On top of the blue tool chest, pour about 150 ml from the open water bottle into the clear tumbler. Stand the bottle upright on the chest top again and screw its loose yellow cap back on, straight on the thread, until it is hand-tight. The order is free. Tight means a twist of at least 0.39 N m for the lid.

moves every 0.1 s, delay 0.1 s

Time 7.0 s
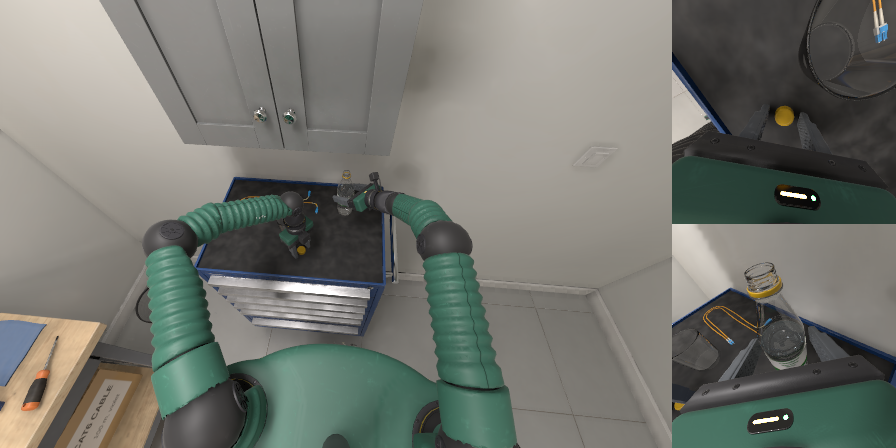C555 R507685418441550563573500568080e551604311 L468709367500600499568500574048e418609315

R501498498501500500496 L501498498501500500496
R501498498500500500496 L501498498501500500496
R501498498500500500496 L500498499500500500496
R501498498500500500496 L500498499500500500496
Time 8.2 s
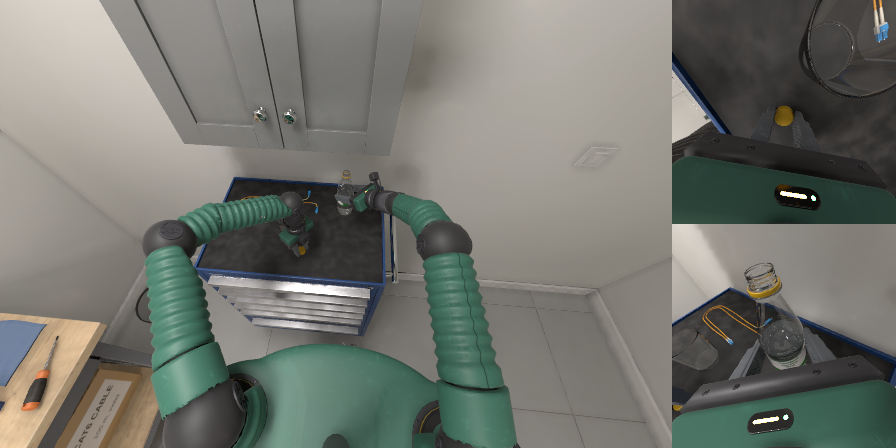C555 R507685418441550563573500568061e551604311 L468709366500600500568500574031e418609315

R501498498500500500496
hold
hold
R501498498501500500496
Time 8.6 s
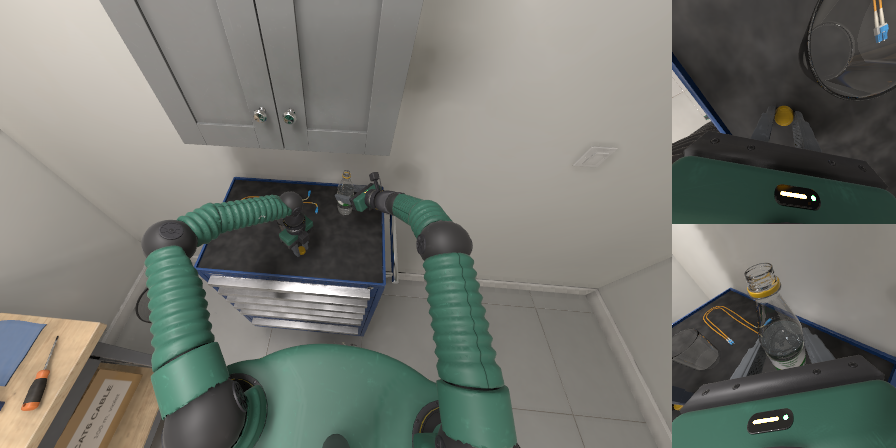C555 R507685418441550563573500568060e551604311 L468709367500600499568500574031e418609315

R501496498 L501497499
R500487496 L501490499
R498475493501500499500 L501480499
R490468492505497497500e493477494 L501470498e498489498
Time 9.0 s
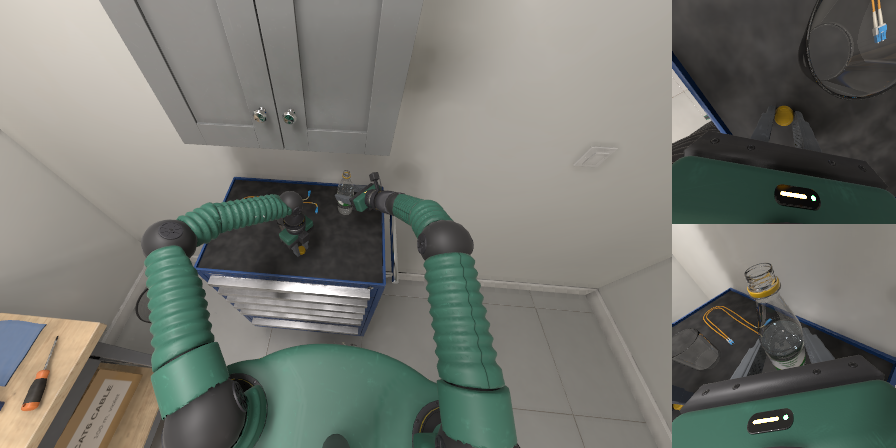C555 R507682417441550563573499568059e551599309 L468707366500600500568500574031e417606314

R480469493509493495500 L499464497e497487496
R473479497512491493500 L495461498
R471490500513491492500 L491462498500499500500
R470497502514491492500 L485466500502497501500
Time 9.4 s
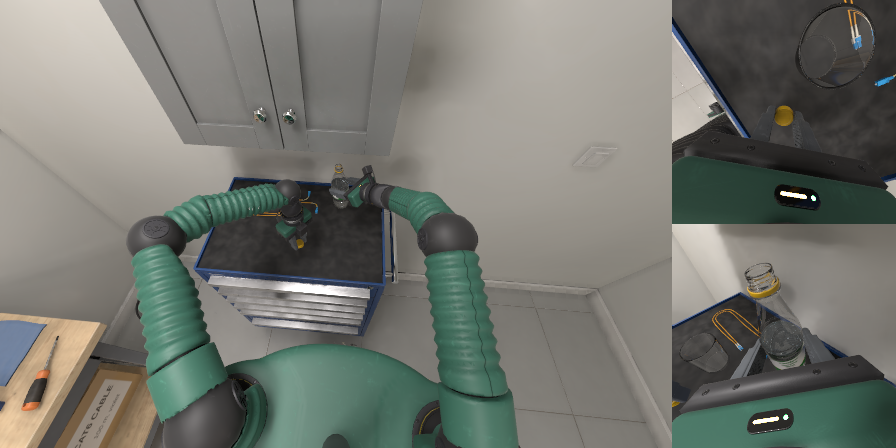C555 R498673416439547564566484574059e547595309 L466693367500600500568500574031e415599311

R470499503514491492500 L480470501505494502500
R470498502514490491500 L477473500507491502500
R470498501514490491500 L475475500509488502500
R470497501515491492500 L475477501510487501500
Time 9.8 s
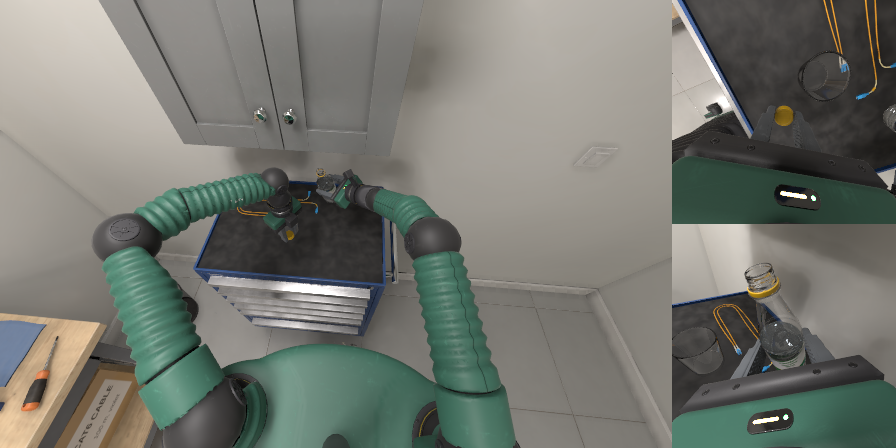C555 R487674418437543564553464577059e543600309 L459682367498600506561496579031e411592305

R471498501515491492500 L475477502510488501500
R471499501514491491500 L476477501509488500500e487485479
R473500501514491491500 L476477501510488500500e488486479
R475501501515492492500 L476477501510488500500
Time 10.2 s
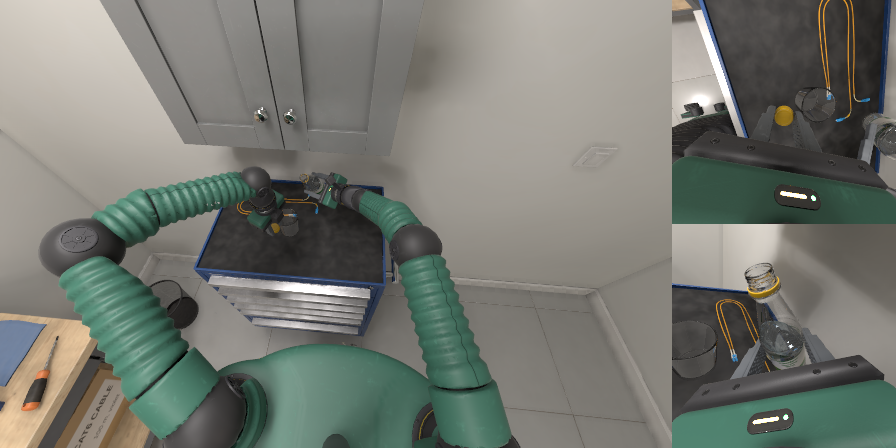C555 R472674420433538564535440572059e536609310 L447672368495598521544483588031e404581293

R478501500515493492500 L475477501510488500500
R482504499516494492500 L476477501511488499500
R486506498516495493500 L476477501511489499500
R492509498516497494500 L476476501511489498500
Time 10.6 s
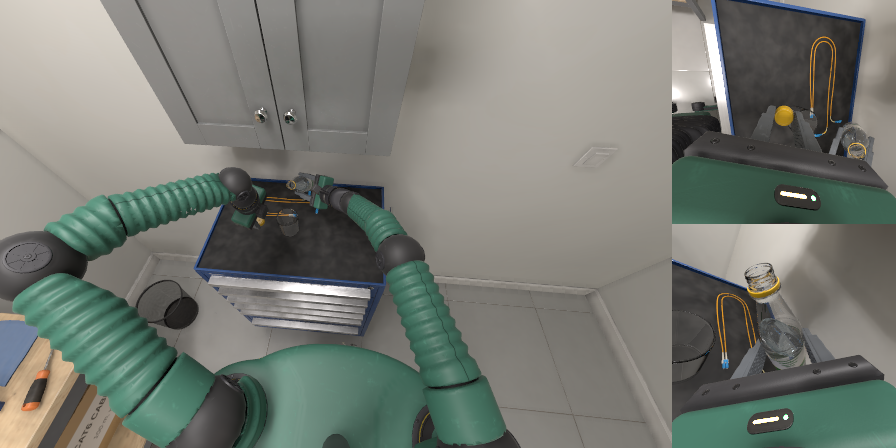C555 R464676421430533564521425562059e533617310 L438665369491594533530471591031e401576285

R497509497517499495500 L476476501510489498500
R500510496517500495500 L478478501510490498500
R502510496516500495500 L481481500509491498500e493496482
R502507496514500495500 L484484500507493498500e494498485
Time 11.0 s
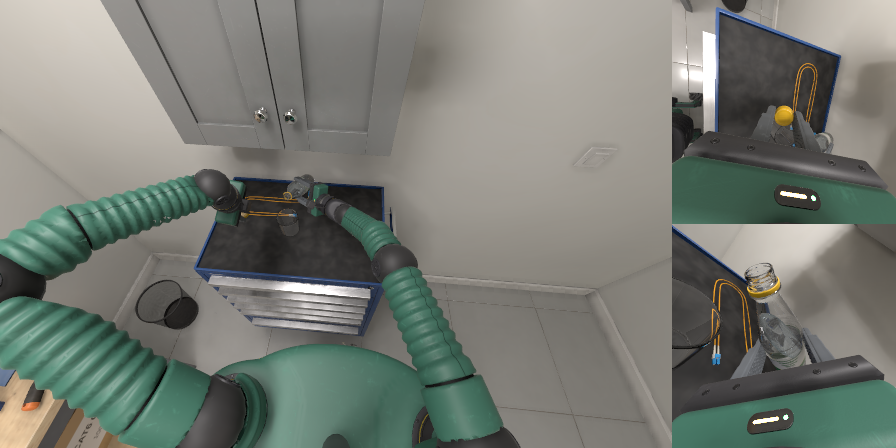C555 R461682421431522569512409541059e532627310 L427655371487588546514455588031e398570273

R501503497512500496500 L487487500506495498500e496498488
R501499498509500497500 L490489500505496499500e498498491
R502497498506500498500 L494491499504497499500
L498494498
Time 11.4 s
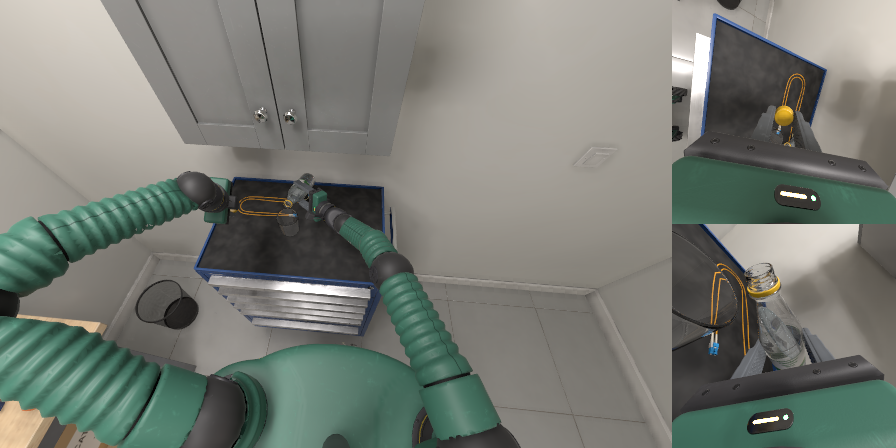C555 R461684421432515572507404526059e532632309 L421650371486584552506448585031e398569268

R502496497502500500500 L500497498501499500500
hold
hold
R501496498
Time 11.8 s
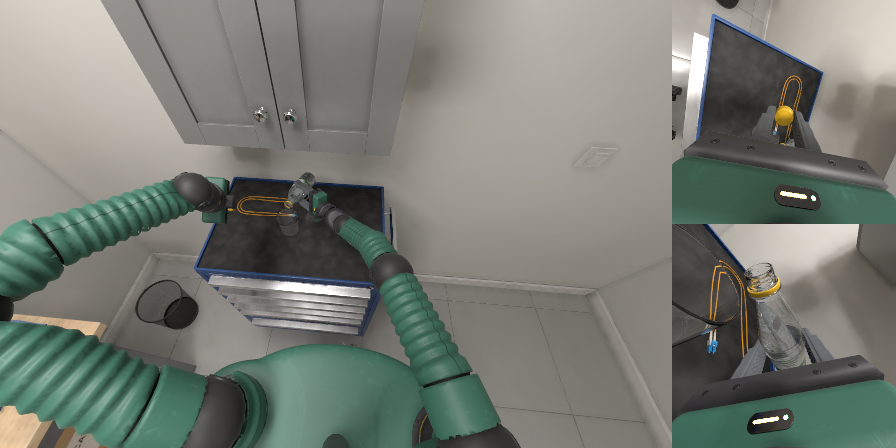C555 R461684421432514572507403525059e532632309 L421650372486584553505447585031e397568268

hold
hold
hold
hold
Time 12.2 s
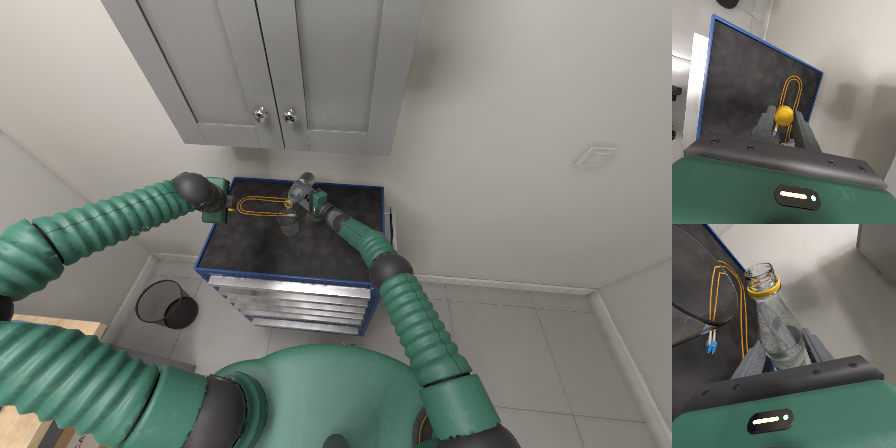C555 R461684421432514572507403525059e532632309 L421650371486584553505447585031e398568268

R502496496 L501497497
hold
hold
hold
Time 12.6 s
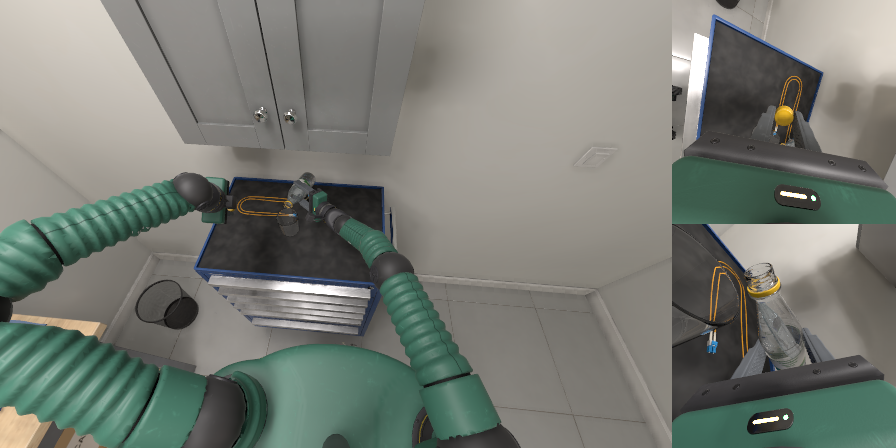C555 R461684420432514572507403525059e532631309 L421650371486584553505447585031e397568268

R501497497
hold
hold
hold
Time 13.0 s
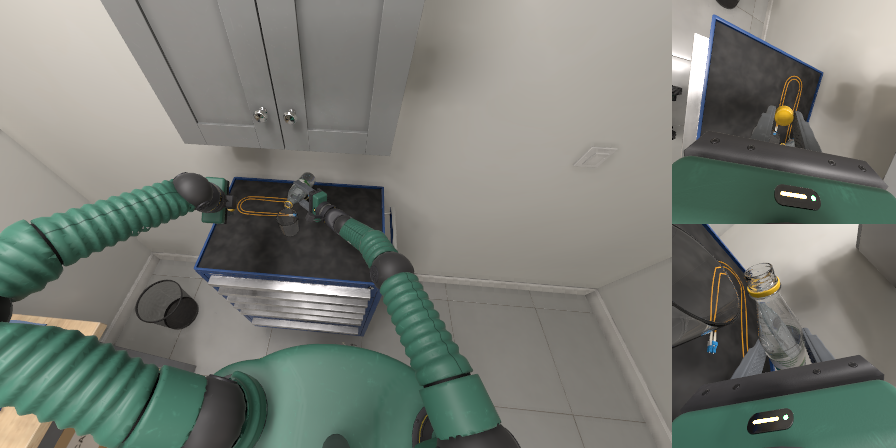C555 R461684420432514572507403525059e532631309 L421650371486584553505447585031e397568268

hold
hold
hold
hold
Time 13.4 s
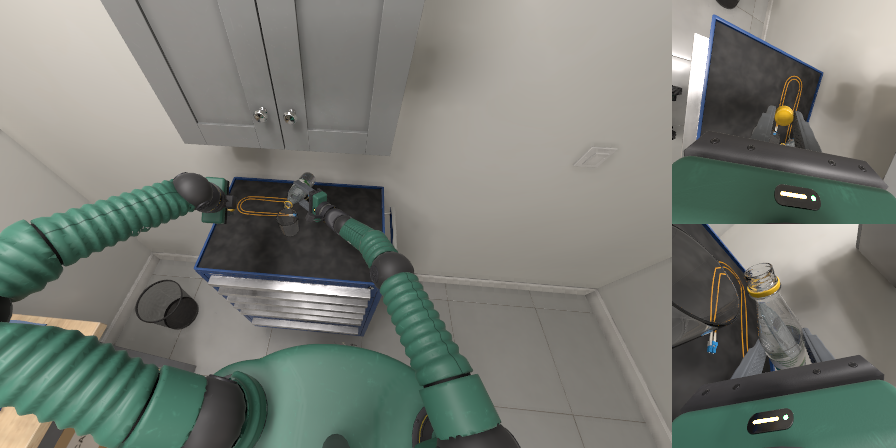C555 R461684420432514572507403525059e532631309 L421649371486584553505447585031e397568268

hold
R502495498504499499500
R501494498507499498500
R501492498508500498500
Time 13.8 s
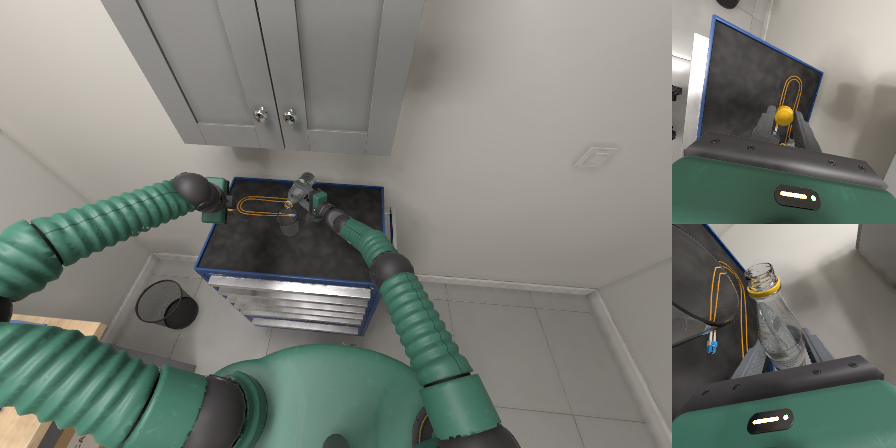C555 R462684420432512572506403522059e532633309 L421650371486584553505447585031e398568268

R501490498509500498500
R502491497508500498500
R502493497506500498500
R501494497504500499500
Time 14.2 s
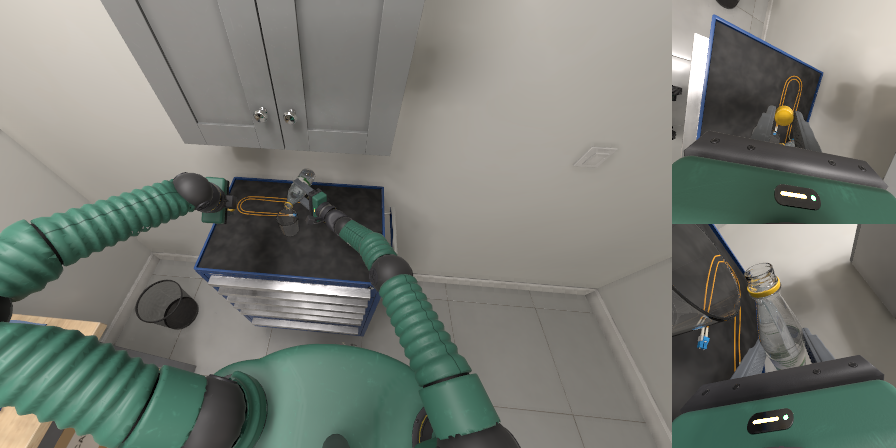C555 R462682420432506573503401511059e532634309 L421650371486584553505447585031e398568268

R501495497
R501496497502500500500
hold
R501496497502500500500
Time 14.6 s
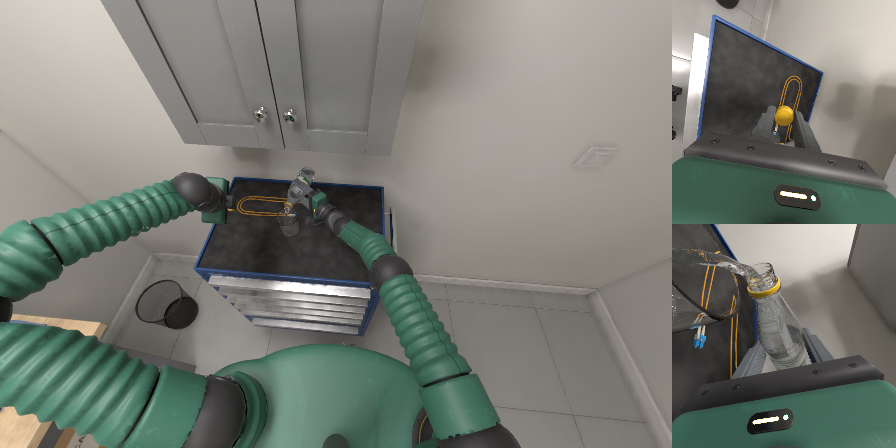C555 R461681420432505573502400508059e532634309 L421650371486584553505447585031e397568268

hold
hold
R502495498501500500500
hold
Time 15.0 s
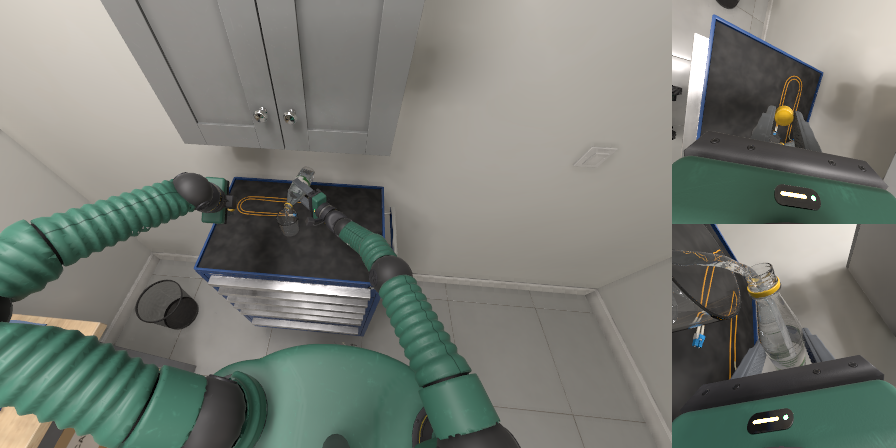C555 R461681420432504573502400507059e532634309 L421650371486584553505447585031e397568268

R501495498502500499500
R501496497
R501496497502500500500
hold
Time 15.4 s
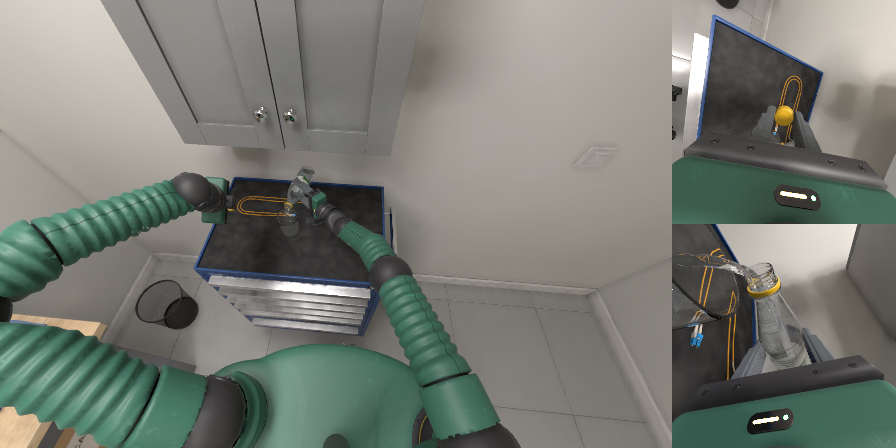C555 R461680421432504573500400506059e532635309 L421650371486584553505447585031e397568268

R501496497
R501495497501500500500
hold
R502496497502500500500
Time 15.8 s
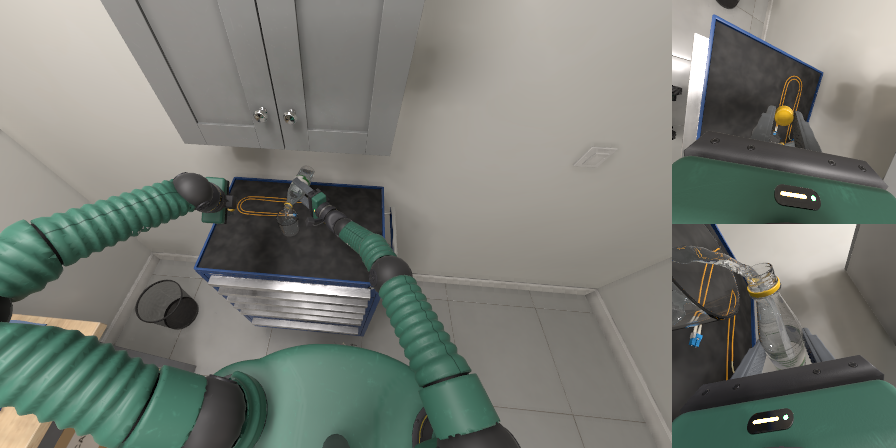C555 R461680420432503573501400505059e532635309 L421650371486584553505447585031e397568268

R502496497
hold
R501495498501500499500
hold
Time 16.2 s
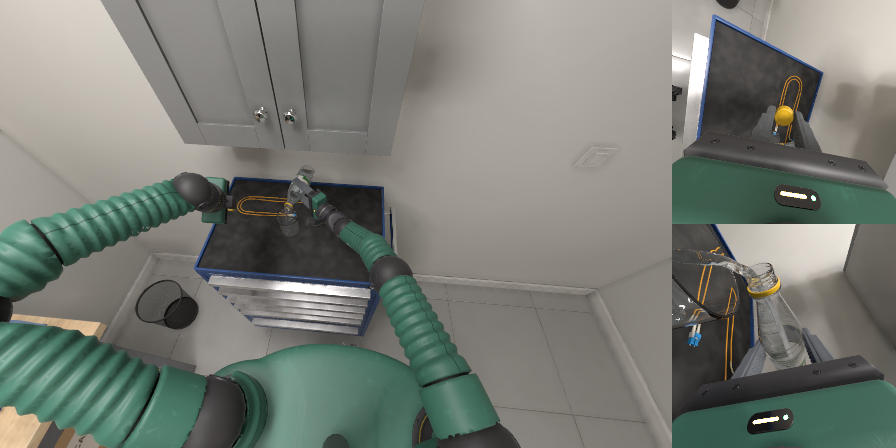C555 R462680420432502573500400503059e532634309 L421649371486584553505447585031e397568268

R501496497501500500500
R501497497501500500500
R502496497502500500500
hold
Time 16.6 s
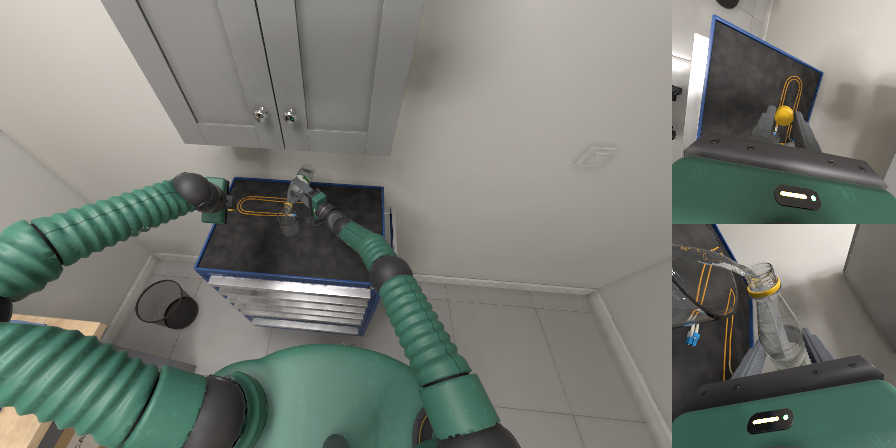C555 R461679421432502573500400502059e532634309 L421649371486584553505447585031e397568268

hold
R501496497501500500500
hold
R501495498502500500500
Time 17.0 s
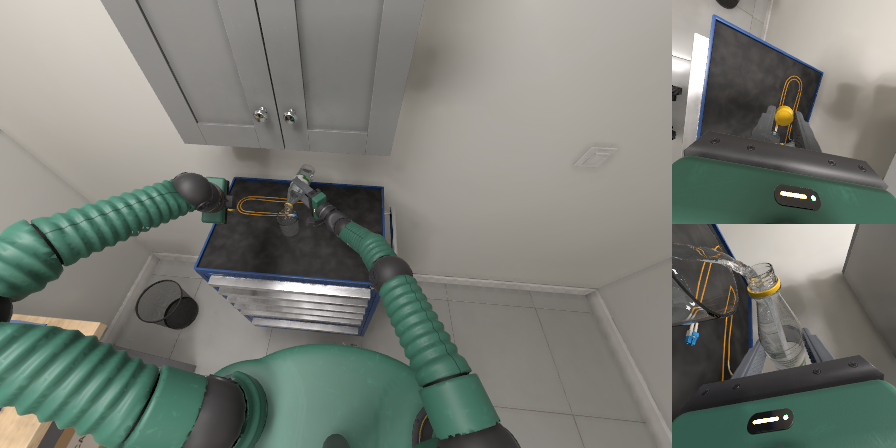C555 R462679420432501574499400501059e532634309 L421649371486584553505447585031e397568268

hold
R501496497
R501496497501500500500
hold
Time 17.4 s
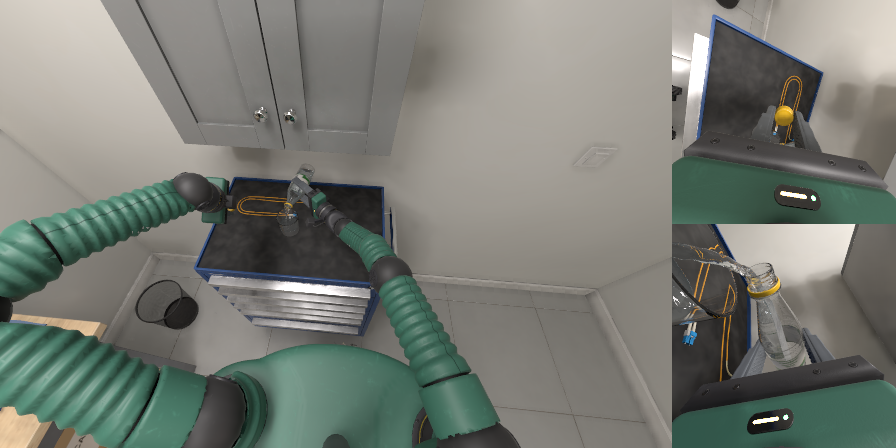C555 R461678420432500574499400500059e532635309 L421649371486584553505447585031e397568268

hold
R501501498497500501500
R502506498492500502500e496500499
R502509498487500504500
